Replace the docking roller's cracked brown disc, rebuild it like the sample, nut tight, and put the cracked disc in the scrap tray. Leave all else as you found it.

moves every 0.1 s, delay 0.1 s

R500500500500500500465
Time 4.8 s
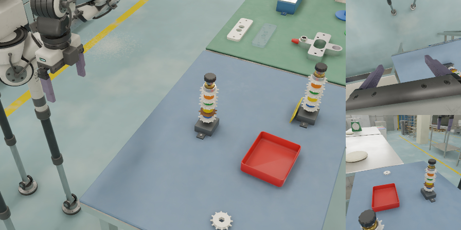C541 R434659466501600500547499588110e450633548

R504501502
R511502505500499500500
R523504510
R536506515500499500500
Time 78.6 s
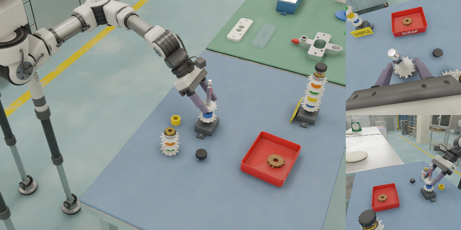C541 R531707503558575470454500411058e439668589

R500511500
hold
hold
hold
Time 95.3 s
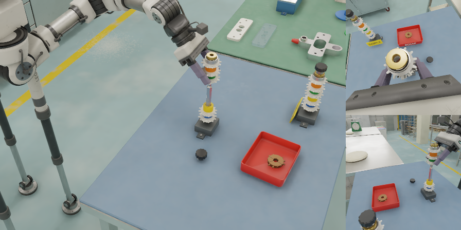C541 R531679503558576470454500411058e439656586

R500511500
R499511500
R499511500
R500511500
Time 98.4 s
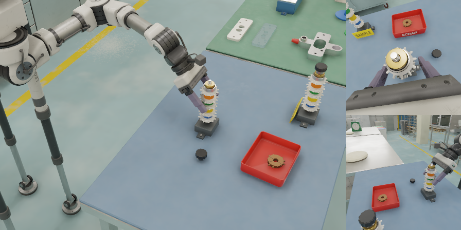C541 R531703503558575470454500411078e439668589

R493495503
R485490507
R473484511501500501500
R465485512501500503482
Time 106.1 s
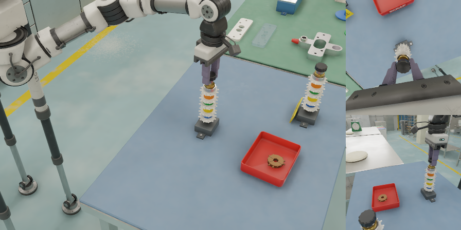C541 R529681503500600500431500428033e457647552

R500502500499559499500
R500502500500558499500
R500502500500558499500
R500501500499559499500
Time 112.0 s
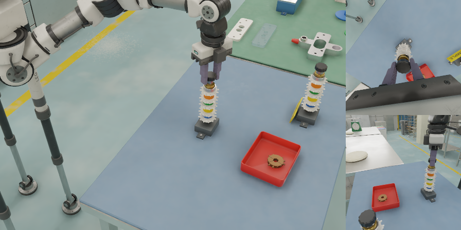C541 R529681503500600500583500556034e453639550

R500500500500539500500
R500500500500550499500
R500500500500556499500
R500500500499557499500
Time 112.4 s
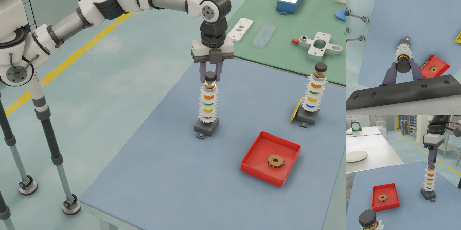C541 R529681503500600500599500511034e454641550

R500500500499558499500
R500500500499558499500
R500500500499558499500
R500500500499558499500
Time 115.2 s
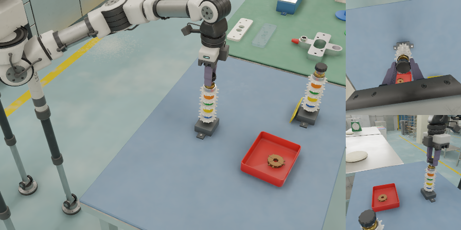C541 R529681503500600501536499593034e459653552

R500500500499489500500
R500501499500478500500
R500500500500462500500
R500500500500450501500
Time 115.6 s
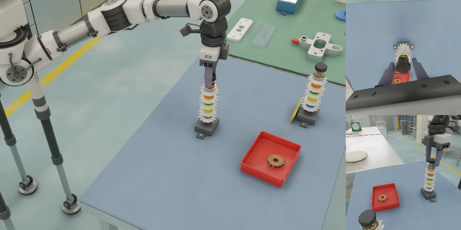C541 R529681503500600500522500598047e459653552

R500500501500444501500
R500500500500443501500
R499500500500442500500
R500500500500442500500
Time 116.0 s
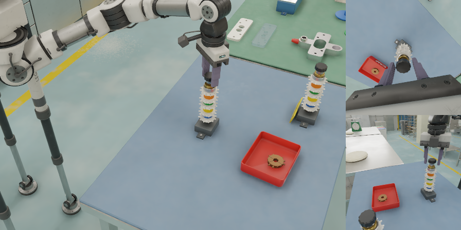C541 R529681503500600500451500587047e458651552

R500500500500442501500
R500500499500443501500
R500500500500443501500e497491499
R500500500500442500500
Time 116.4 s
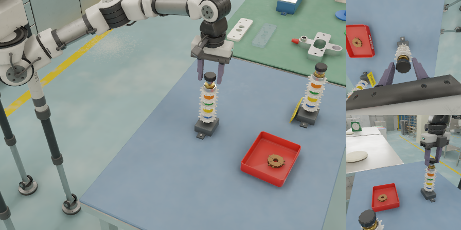C541 R529681503500600500403500524047e458649552

R500500501500442500500
R500500500500442501500
R500500500500443501500
R500500499500443500500
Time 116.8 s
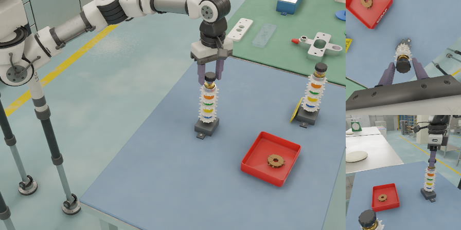C541 R529681504500600500416500446047e456646552

R500500500501442500500
R500500500500442501500
R500500500500442501500
R500500500500443501500
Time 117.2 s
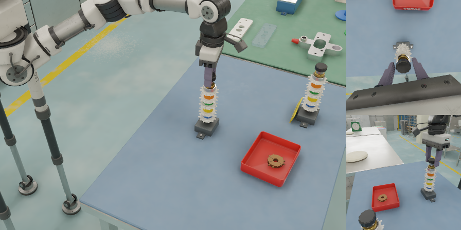C541 R529681503500600500481500402047e455643551

R500500500500443500500
R500500500500442500500
R500500500500442501500e500500500
R500500500500442501500
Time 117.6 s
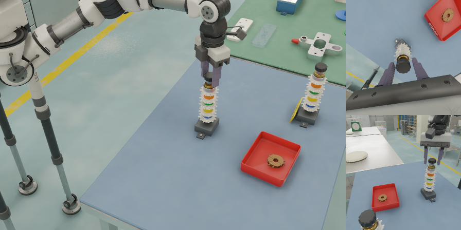C541 R529681503500600500558499418047e454640551

R500500499501443501500e500500499
R500500500501443501500e500502500
R500500500500443501500
R500501501500444501500
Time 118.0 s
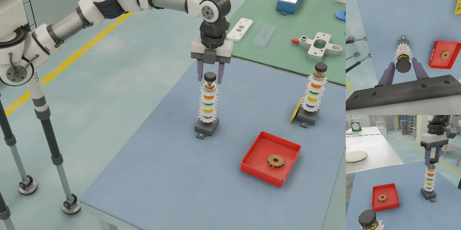C541 R529681503500600500599500485047e454641550

R500499500500454500500
R500499499500467500460
R500500500500480500460
R500501500500490500460
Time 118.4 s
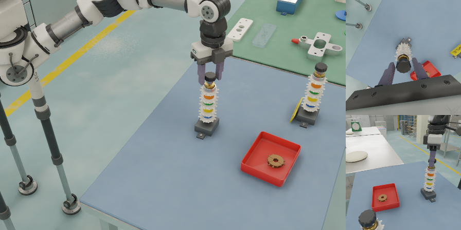C541 R529681503500600500588500548047e453639550

hold
R500500500500499500460
hold
hold
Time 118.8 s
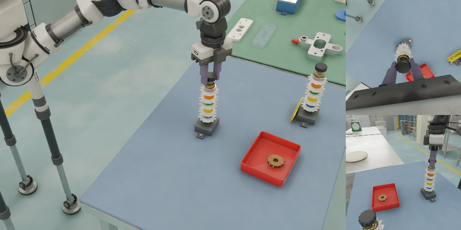C541 R529681503500600500583500556034e453638550

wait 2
R499500500500511500500
R499500500500524500500
R499500500500539500500
R500500500500550500500
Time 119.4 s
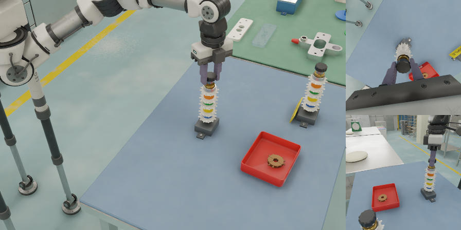C541 R529681503500600500590500543034e453639550

R500500500500556499500
R500500500500558499500
R500500500500558499500
R500500500499558499500
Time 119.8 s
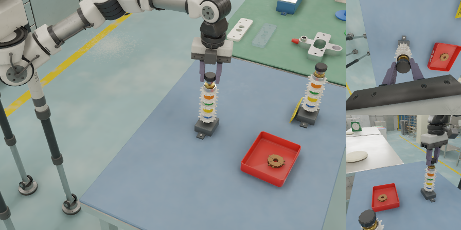C541 R529681503500600500596500471034e455642551

R500500500499558499500
R500500500499558499500
R500499500499558499500
R500499500499557499500
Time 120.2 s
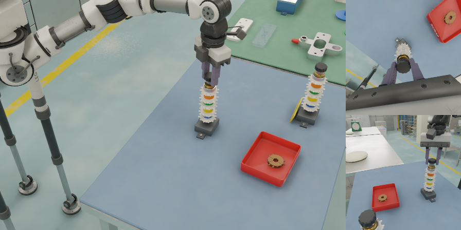C541 R529682503499600501545501411034e456645551

R500499500498557499500
R500499500498558499500
R500499500498558499500
R500499500498558500500
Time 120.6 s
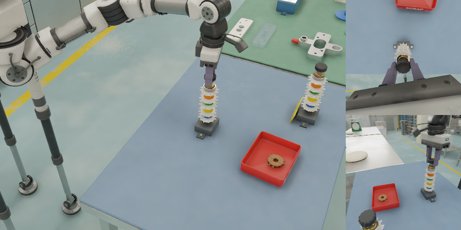C541 R529682504500600501466501406034e457647551

R500499499498558500500
R500499499498558500500
R500499499499557500500
R500499500499557500500
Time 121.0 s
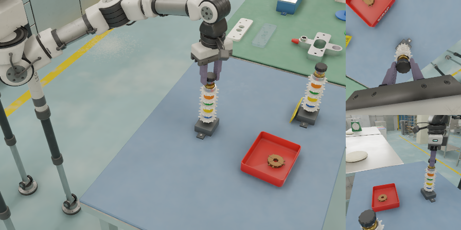C541 R529682504500600501408501460034e458650552

R500499500499558500500
R500499500499558500500
R500499500499558500500
R500499500499558500500
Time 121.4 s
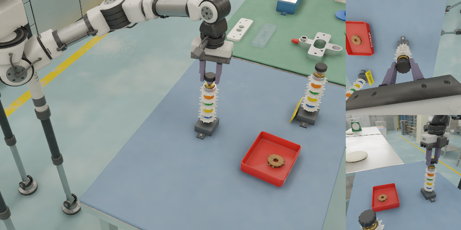C541 R529682504500600500408500538034e458652552

R500499500499558500500
R500499500499557500500
R500499500499557500500
R499499500499556500500
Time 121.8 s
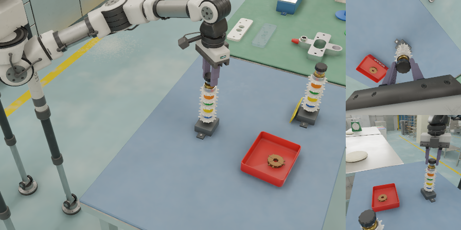C541 R529682503500600501464499593034e459653552

R499499500499546500500
R499499500499534500512
R500499500499520500500
R500499500499510500500
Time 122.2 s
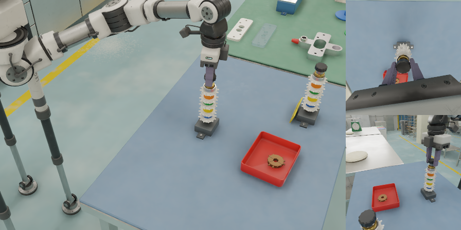C541 R529682503500600501528499596034e459654552

hold
R499501500499499500500
R500501500500489500500e497493501
R500500500500477500500
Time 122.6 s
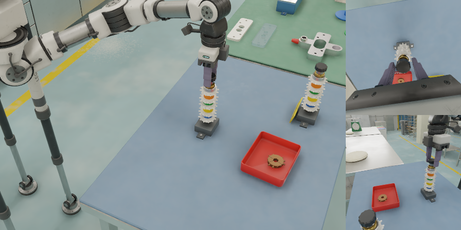C541 R529682503500600500536500593046e459655552

R500499500500462500500
R500500500500450501500
R500500500500444501500
R500500500500443501500
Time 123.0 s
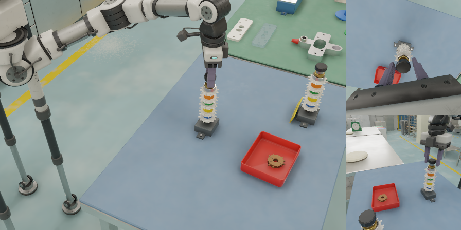C541 R529682504500600500488500599046e458652552

R500500500500443500500
R500500500500442500500
R500500500500442501500
R500500500500442501500e497491499
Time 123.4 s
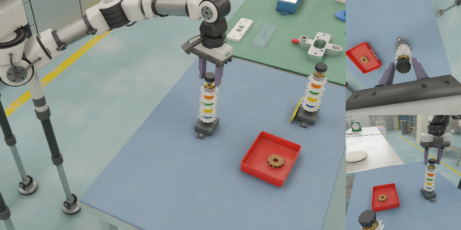C541 R529682503500600500420500560046e458650552

R500500499500443501500
R500500500500443500500
R500500500500442500500e499499501
R500500500500442500500
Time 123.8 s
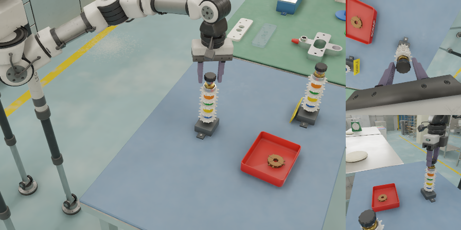C541 R529682503500600500401500484046e456647552

R500500500500442501500
R500500500500443501500
R500500500500443501500
R500500500500442501500
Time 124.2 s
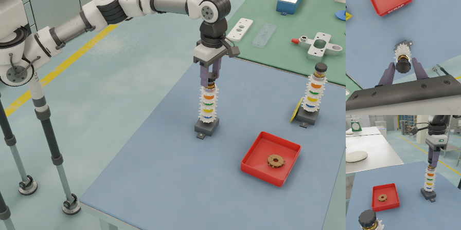C541 R529682503500600500444500417046e456646552

R500500500500442501500
R500500500501442500500
R500500500501443500500
R500500500500443501500
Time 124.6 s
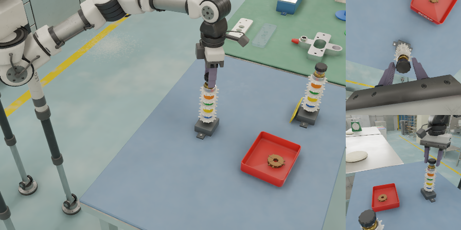C541 R529682504500600500521500402046e455643551

R500500500500442501500
R500500500500442501500e499497499
R500500500501442500500e502504502
R500500500500443500500
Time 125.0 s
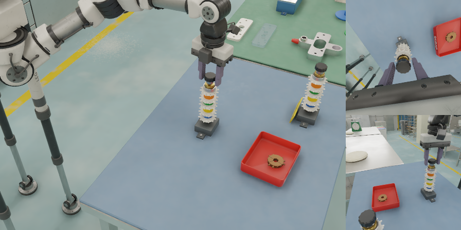C541 R529682503500600500585500448046e454640550

R500500500500443501500
R500499500500444501500
R500500500500454501500
R500500500500467500460
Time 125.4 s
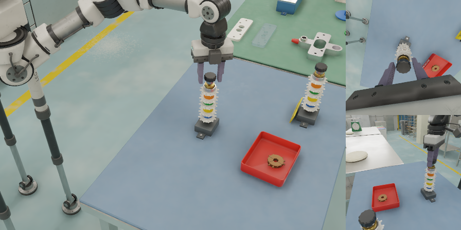C541 R529682503500600500597500525046e454640550

R500500500500481500460
R500500500500490500460
R500500500500496500460
R500500500500499500490
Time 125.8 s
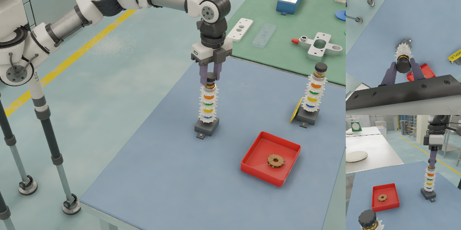C541 R529682503500600500583500555035e453638550

R500500500500500500490
R500500500500501500490
hold
hold
hold
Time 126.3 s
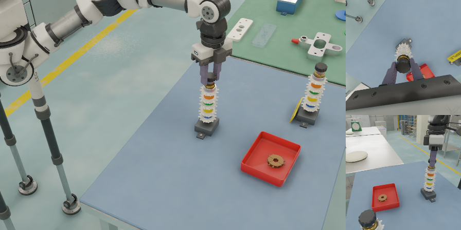C541 R529682503500600500583500556034e453638550

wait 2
R500500500500510500500
R500500500500523500500
R500500500500539500500
R500500500500550499500
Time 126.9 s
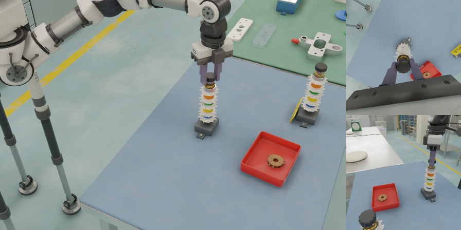C541 R529682503500600500593500537034e453639550

R500500500500556499500
R500500500500557499500
R500500500500557499500
R500500500499558499500
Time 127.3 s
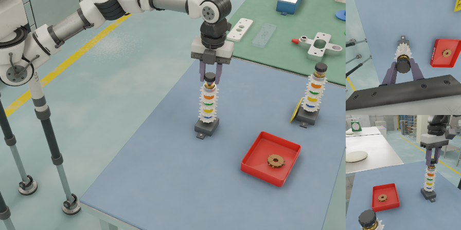C541 R529682503499600500592501461034e455642551

R500500500499558499500
R500500500499558499500
R500500500499558499500
R500500500498558499500
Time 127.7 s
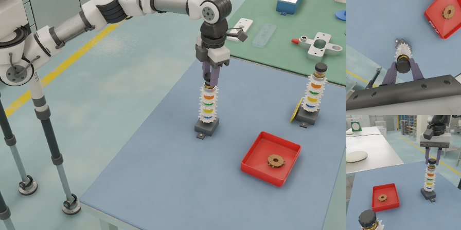C541 R529682504499600501535501407034e456645551

R500500500498557499500
R500500500498557499500
R500500500498558499500
R500500500498558500500
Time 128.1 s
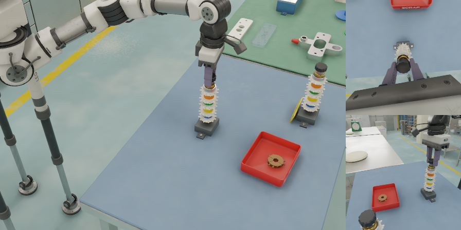C541 R529682504500600501457501410034e457647551

R500500500498558500500
R500500500498558500500
R500500500499558500500
R500500500499557500500
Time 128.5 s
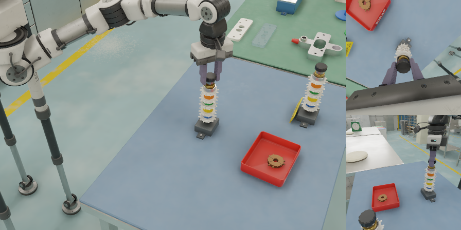C541 R529682504501600500405501469034e457650552

R500500500499557500500
R500500500500558500500
R500500500500558500500
R500500500500558500500
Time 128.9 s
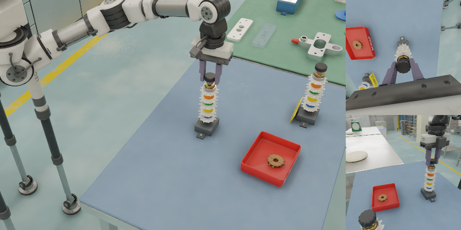C541 R529682503500600500412500548034e458652552

R500500500500558500500
R500500500500558500500
R500500500500557499500
R500500500499555499500
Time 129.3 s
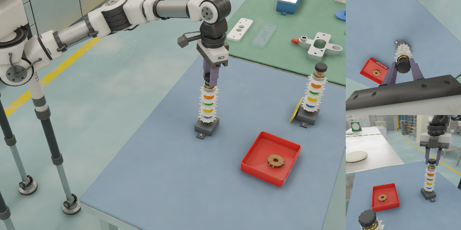C541 R529682503500600500474500597034e459653552

R500500500499546500500
R500500500499534499512
R500500500499520499500
R500500500499510500500
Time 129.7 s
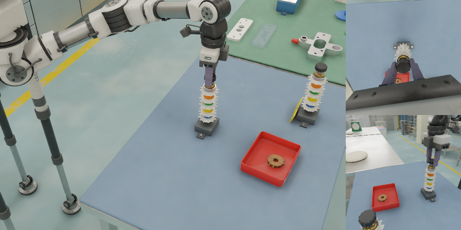C541 R529682503500600500532500595034e459654552

hold
R500500500500499500500
R500500500500489500500
R500499500500477500500
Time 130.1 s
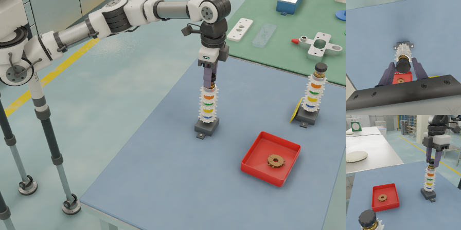C541 R529682504500600500534500594046e459655552

R500500500500462500500e497493501
R500500500500450500500e495489502
R500500500500444501500
R500499500500443501500
